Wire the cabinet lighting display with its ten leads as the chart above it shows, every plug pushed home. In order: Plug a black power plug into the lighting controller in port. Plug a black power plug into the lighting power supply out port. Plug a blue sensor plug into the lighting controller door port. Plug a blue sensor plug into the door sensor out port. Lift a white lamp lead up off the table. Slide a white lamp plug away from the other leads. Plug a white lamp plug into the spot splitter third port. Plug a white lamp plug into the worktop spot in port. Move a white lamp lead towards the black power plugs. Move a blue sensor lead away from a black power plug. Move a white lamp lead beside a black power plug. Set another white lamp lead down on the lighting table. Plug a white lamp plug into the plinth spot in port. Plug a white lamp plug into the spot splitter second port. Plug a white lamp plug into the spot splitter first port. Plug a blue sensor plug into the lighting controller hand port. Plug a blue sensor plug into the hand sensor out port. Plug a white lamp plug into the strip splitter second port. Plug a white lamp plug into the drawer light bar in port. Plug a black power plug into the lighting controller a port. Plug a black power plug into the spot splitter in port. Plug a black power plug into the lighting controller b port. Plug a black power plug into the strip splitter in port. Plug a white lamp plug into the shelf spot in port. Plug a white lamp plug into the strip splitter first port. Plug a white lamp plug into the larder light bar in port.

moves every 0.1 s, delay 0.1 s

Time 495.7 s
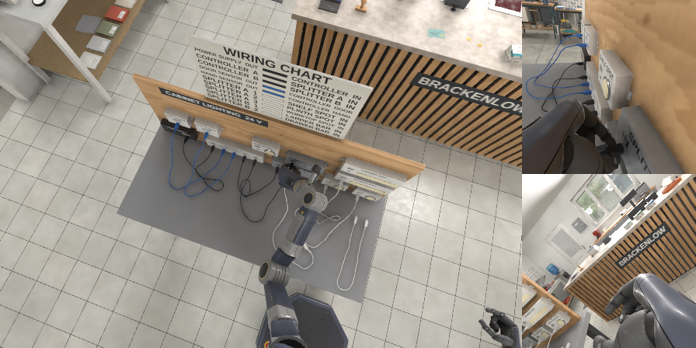C572 R694806215425514564565500576018t515523624i515570625m506543574r490540566l478539560e642818151 L527806356521575563595501468000t514463623i516442625m506455563r489457556l478458550e508800252

L503501504
L503502504
hold
L503501504
hold
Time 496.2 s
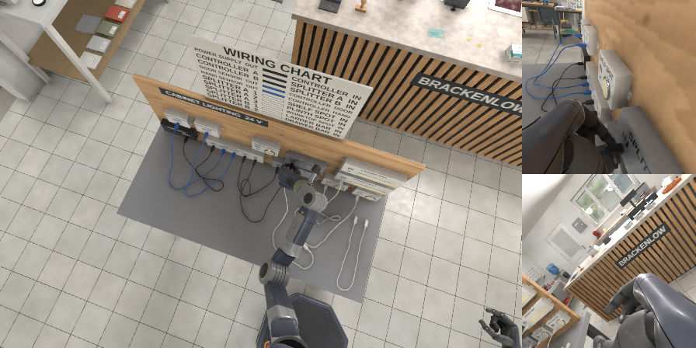C572 R694806214425514564565500576018t515523624i515570625m506543574r490540566l478539560e642818151 L527806356521575563595501468000t515463623i516442625m506455563r489457556l478458550e508800252

hold
R502504502496501495500 L502500502
R503508504491503490500 L501500501t508476489i505525488
R504509505489504488500 L501499499t503491497i502509497
R504509504489504488500 L500499498t500501500i500499500
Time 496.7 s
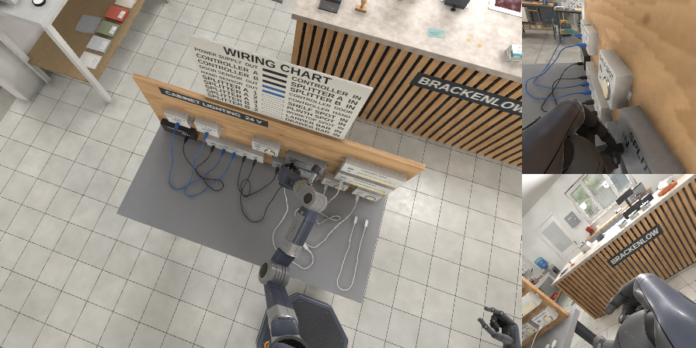C572 R696810216430530564567500574018t515523624i515570625m506543574r490540566l478539560e642818150 L527805355521575563595501467000t515464623i516442625m506455563r489457556l478458550e508800252

R503509504489504488500 Lt500502500i500498500
R503509504489504488500 L500498497t500501500i500501500
R503509504489503489500 L497494489t500501500i499500500e494502497
R503509503489503489500 L492490480500501500500t500507500i499495499m500500502r500501501l500501501
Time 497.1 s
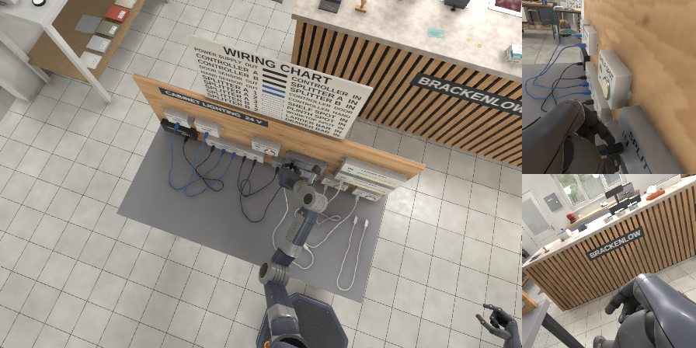C572 R698815218440552561571500570018t515523624i515570625m506543574r490540566l478539560e641818150 L527804354521575563594501467003t514465623i516438626m506455563r489457556l478458550e506801251

R503509504489504489500 L488491472502505499500t500510501i499490499r500501502l500501503
R503510504489504489500 L486496469505509498500t501510501i500491500m500501507r500502506l501502506
R502510505488503489500 L484500470507513496500m500501504r500501504l500500504
R502509505489503490500 L483502473507515496500m500501508r501503504l501500502
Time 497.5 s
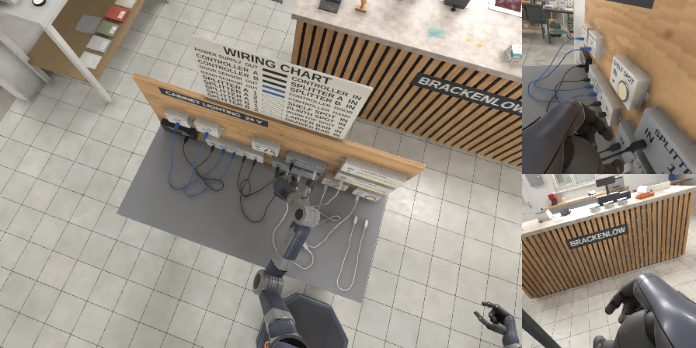C572 R701821220453571553575500566018t515523624i515570625m506543574r490540566l478539560e640818151 L522802341532570564589500455018t515476624i515429625m506456568r490459561l478460555e500811238

R501505503493502494500 L481503474507515496500r500501505l500500502
R500501500498501498500 L481503475507515495500m500500505
L481502475507516494500
L481502475507516494500l500500502e498512462
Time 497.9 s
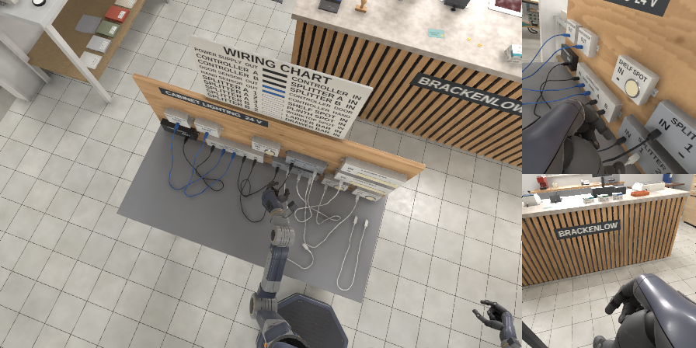C572 R701822221458576549576500565018t515523624i515570625m506543574r490540566l478539560e640819151 L515803330552560561577500436019t515477624i515429625m506457574r490460565l478460557e498819219

L481503475507515494500r500500501
L481503475506515494500
L481502476506516493500l501500501
L481503477505516492500
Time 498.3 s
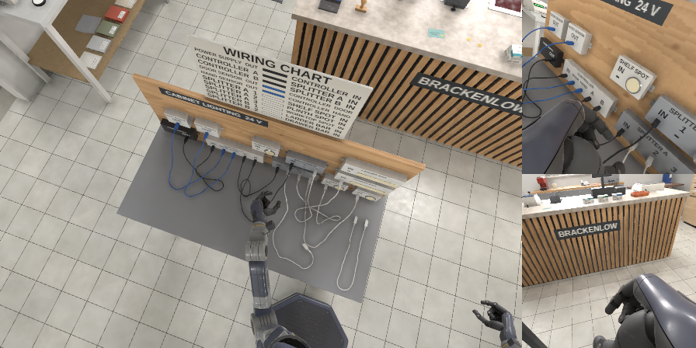C572 R701822221458576549576500565018t515523624i515570625m506543574r490540566l478539560e640819151 L507804319570549552560500420019t515477624i515429625m506457574r490460566l478460559e499822206

L481503477505516492500
L482503476505516492500l500501501
L482502476504516492500
L481502477503516492500
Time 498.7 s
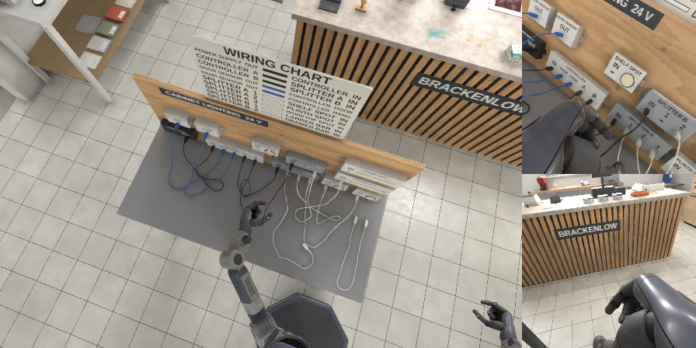C572 R701822221458576549576500565018t515523624i515570625m506543574r490540566l478539560e640819151 L500805309586536537540500408019t515477624i515429625m506457574r490460566l478461560e498823204

L481503477503516492500
L482503477503516492500
L482502477502516491500l501500500
L482502478501516491500
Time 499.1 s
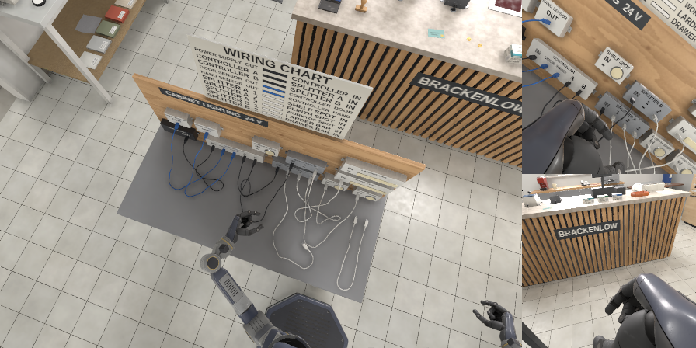C572 R701822221458576549576500565018t515523624i515570625m506543574r490540566l478539560e640819151 L492806298596523517517500401019t515477624i515429625m506457574r490460566l478461560e492821206

L484502480501514492500e479492505
L486502483500512494500
L492501489500507497500
hold
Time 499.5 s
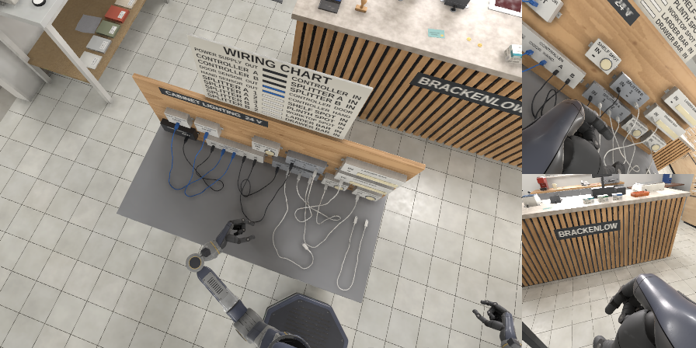C572 R701822221458576549576500565018t515523624i515570625m506543574r490540566l478539560e640819151 L487806291599514500500500400019t515477624i515429625m506457574r490460566l479461560e485818208

hold
hold
hold
hold
hold
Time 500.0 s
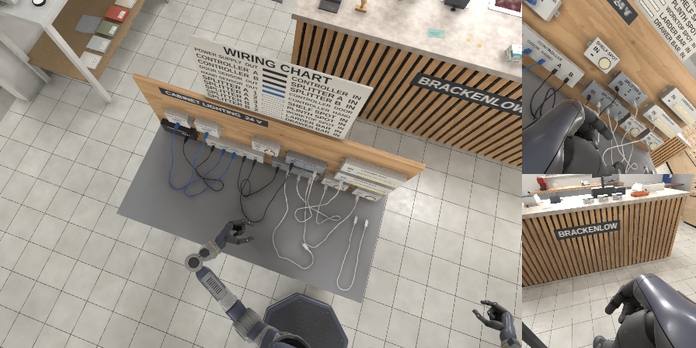C572 R701822221458576549576500565018t515523624i515570625m506543574r490540566l478539560e640819151 L487806291599514500500500400019t515477624i515429625m506457574r490460566l479461560e485818208

hold
B500502500
B500506500
B500512500
B500519500
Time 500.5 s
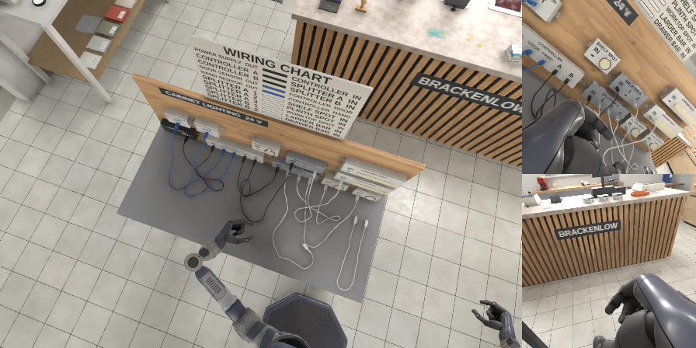C572 R699823221458576549576500565018t515523624i515570625m506543574r490540566l478539560e637819152 L485806291599515500500500400019t515477624i515429625m506457574r490460566l479461560e482818209

B500525500
B500531500
B500537501
R499499499 B500542501
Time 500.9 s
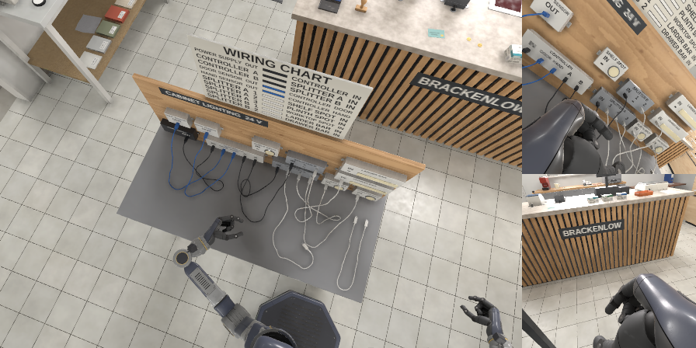C572 R686822226458576549576500565018t515523624i515570625m506543574r490540566l478539560e625819157 L472806296599515500500500400019t515477624i515429625m506457574r490460566l479461560e470818213

B500547500
B500551500
B500555501
B500559501
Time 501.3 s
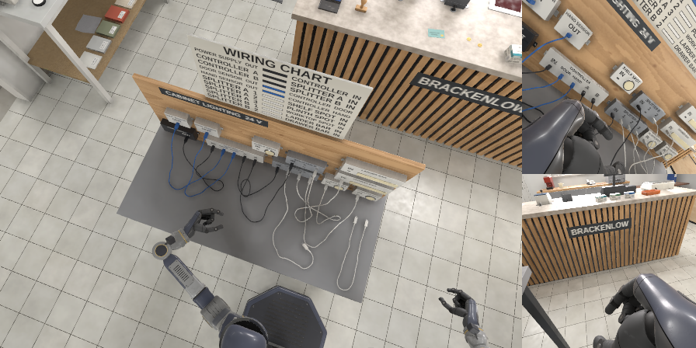C572 R665822234458576549576500565018t515523624i515570625m506543574r490540566l478539560e604819164 L451806304599515501500500400019t515477624i515429625m506457574r490460566l479461560e449818221

B500563500
B500565500
B500567501
B500568501
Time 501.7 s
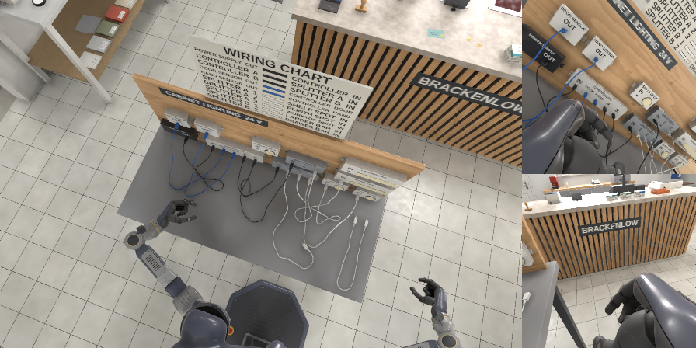C572 R638822244458576549576500565018t515523624i515570625m506543574r490540566l478539560e577819174 L424806313599515501501500400019t515477624i515429625m506457574r490460566l479461560e422818230

B500569500
B500569500
B500569501
B500568501
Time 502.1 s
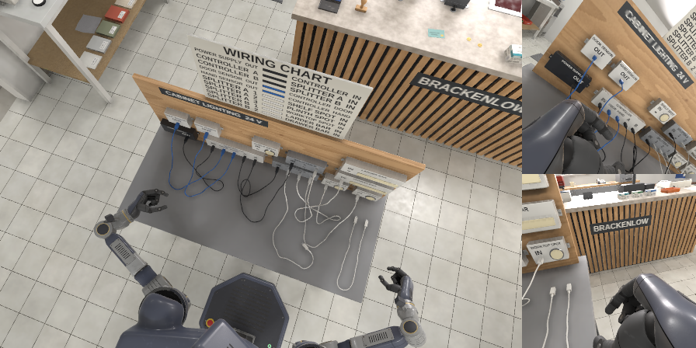C572 R609822255458576549576500565018t515523624i515570625m506543574r490540566l478539560e548819185 L395806324599515501501500400019t515477624i515429625m506457574r490460566l479461560e393818241

B500567501
B500564500
B499561500
B499558500
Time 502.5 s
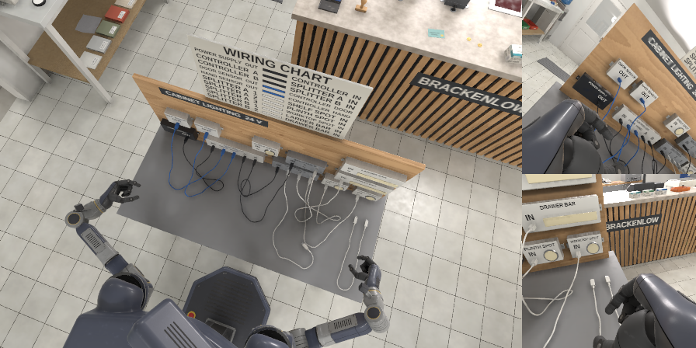C572 R582822264458576549576500565018t515523624i515570625m506543574r490540566l478539560e522819194 L367806333599514501501500400019t515477624i515429625m506457574r490460566l479461560e366818250

B500554501
B500550501
B500545500
B500540500
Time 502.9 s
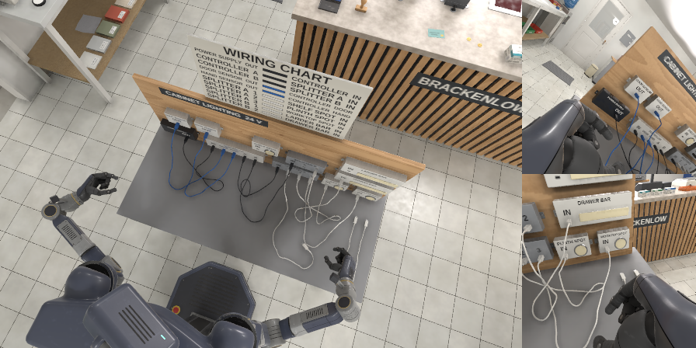C572 R561822272458576549576500565018t515523624i515570625m506543574r490540566l478539560e500819202 L346806340599514501501500400019t515477624i515429625m506457574r490460566l479461560e345818257

B500535500
B500529500
B500523500
B500517501
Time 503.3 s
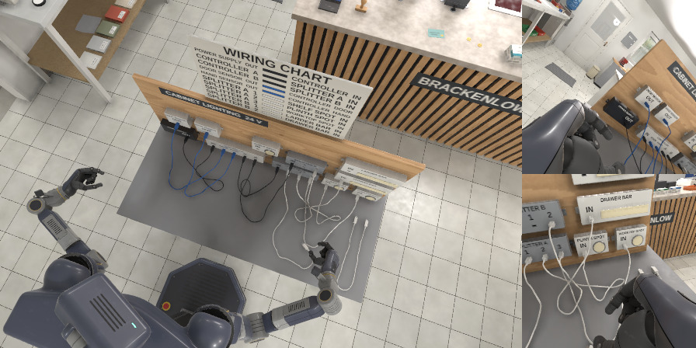C572 R548822276458576549576500565018t515523624i515570625m506543574r490540566l478539560e488819206 L333806345599514501501500400019t515477624i515429625m506457574r490460566l479461560e332818262

B500510500
hold
R502500498500500500500
hold
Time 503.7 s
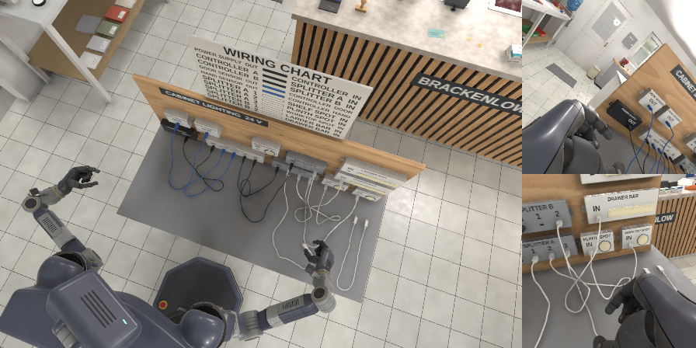C572 R546822277458576549576500565018t515523624i515570625m506543574r490540566l478539560e486819207 L331806346599514501501500400019t515477624i515429625m506457574r490460566l479461560e330818263

R500500499
hold
hold
hold
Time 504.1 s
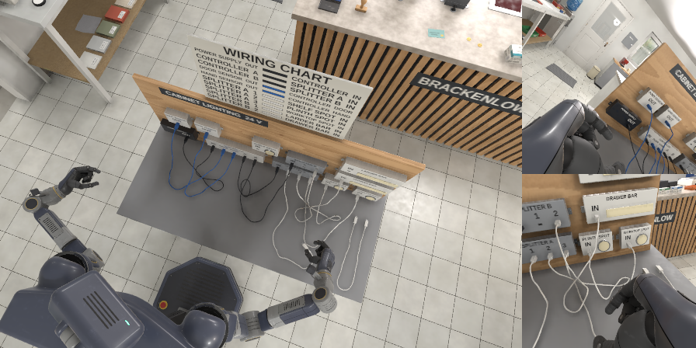C572 R546822277458577549576500565018t515523624i515570625m506543574r490540566l478539560e486819207 L331806346599514501501500400019t515477624i515429625m506457574r490460566l479461560e330818263

hold
hold
R499512498
R497524497
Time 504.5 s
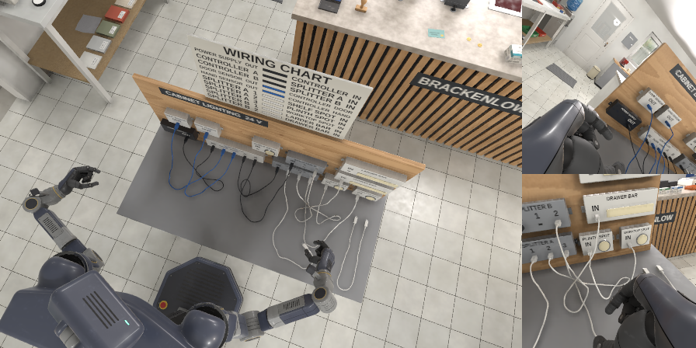C572 R546824277458577549576500565018t515523624i515570625m506543574r490540566l478539560e485819207 L331806345599515501501500400019t515477624i515429625m506457574r490460566l479461560e330818263

R495533496500501500500
R496536495
R497532496
R499524498
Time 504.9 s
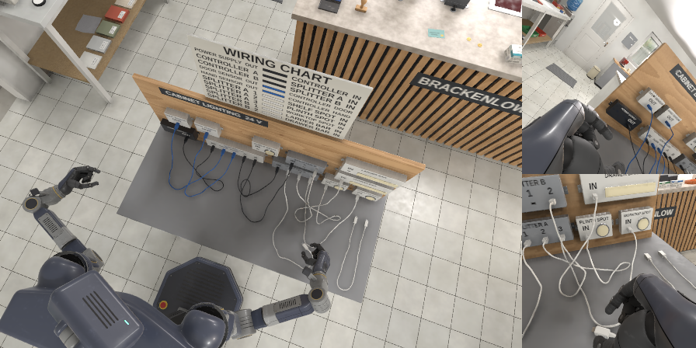C572 R545839276458576549576500565018t515523624i515570625m506543574r490540566l478539560e477822209 L331806346599515501501500400019t515477624i515429625m506457574r490460566l479461560e330818263

R499513499500501500500
hold
hold
hold
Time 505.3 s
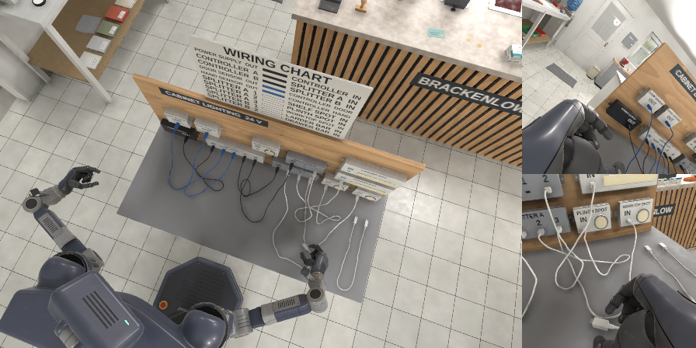C572 R545842276459576549577500564018t515523624i515570625m506543574r490540566l478539560e476822209 L331806346599515501501500400019t515477624i515429625m506457574r490460566l479461560e330818263

R502502505500499500500t500503500i500497500
R504505510
R503507507500499500500t501510498i501490498m500500498r500501498l501501498
R501507502t500503500i500496500m500501500r500501500l501500500
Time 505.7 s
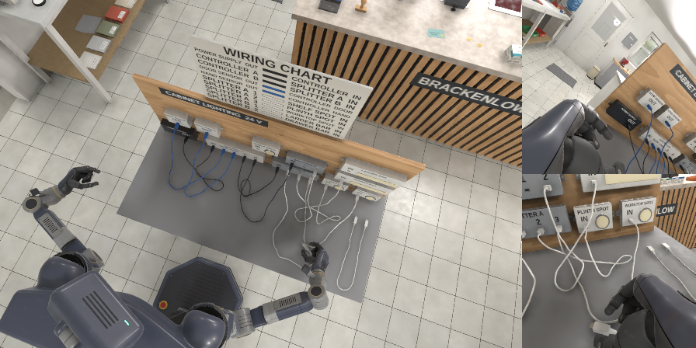C572 R546844279458576549576500565013t515527624i516567625m506543574r490540566l478539559e478822209 L331806346599515501501500400019t515477624i515429625m506457574r490460566l479461560e330818263

R500507499t500502501r500500501
R500507498t499500501i499500501m500500501
R500506499t500505499i500494499r500500499l500500499
R500505499t500501500i500499500r499500500l499500500
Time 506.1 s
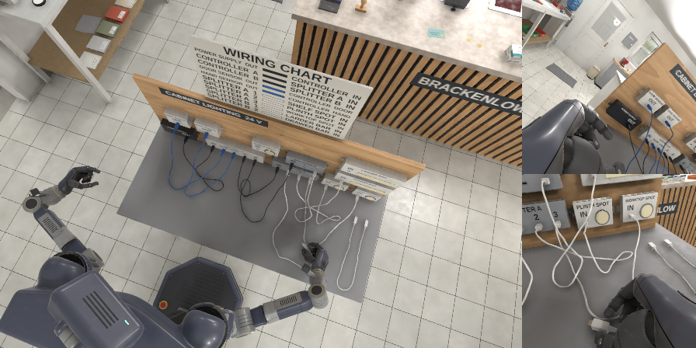C572 R546847279458576549576500565008t515530624i515563625m506544574r490540566l479539560e477822210 L331806345599515501501500400019t515477624i515429625m506457574r490460566l479461560e330818263

R500503499t501507498i501493498m500500499r500500499l500500499
Rt500497501i500502501m500500501r500500501l500500501
Rt500503499i500496499m500500499r500500499l501500499
Rt500510497i501490497m500500497r500500497l500501498
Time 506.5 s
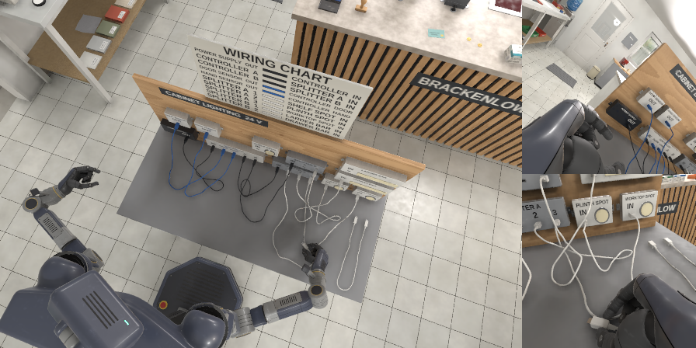C572 R546848279458576549576500565004t516533623i516560625m506543574r490540566l479539559e477822210 L331806346599514501501500400019t515477624i515429625m506457574r490460566l479461560e330818263

Rt501519494i503482493l501500497
Rt501512496i502489496m500500497r500500497l501500497
Rt500508498i501492498m500500497r500500497l501501498
Rm500500497l501501498
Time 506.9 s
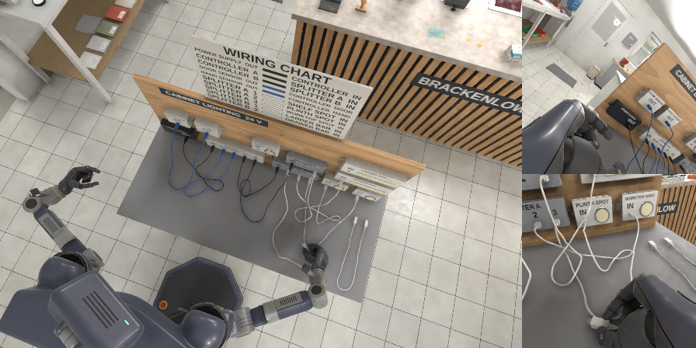C572 R546848279458576549576500565001t516535623i516558624m506544570r490540562l479540556e477822210 L331806346599514501501500400019t515477624i515429625m506457574r490460566l479461560e330818263

Rt500509498i501491497m500500497r500500497l500500498
Rt501512496i502488495m500500497l500500498
Rt501515495i502485494m500500497r500501497l500500498
R500499499t502520492i504481492m500500497l500501498
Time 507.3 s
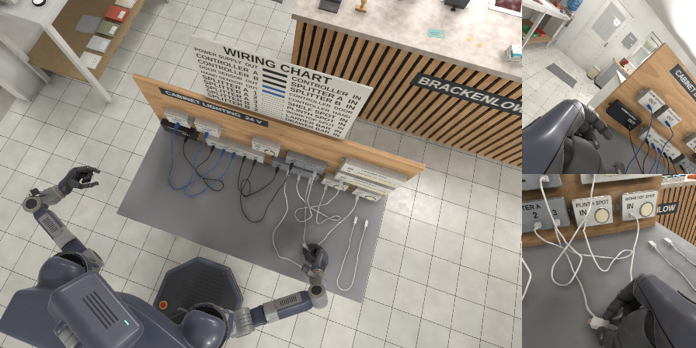C572 R546848278458576549576500565001t516535623i516558624m507544566r490540559l479540553e477822210 L331806346599514501501500400019t515477624i515429625m506457574r490460566l479461560e330818263

R500492499t502523491i504478491m500500497r500501498l500501498
R499482500500502499500i504478490m500501498r500501498
R498471501500506499500t503523491i501477490m500501498l500501499
R495465504500509500500r499501499
